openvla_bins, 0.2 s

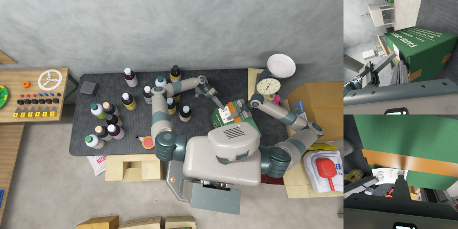R 417 27 1324, -39 43 82, 34 89 -31, 0. L 371 -51 1348, 66 74 13, -15 -5 99, 0. Base. Camera 2279, -2 -32 -95

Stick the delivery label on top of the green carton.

128 128 128 128 128 128 0 128 128 126 128 128 128 28 128 128 128
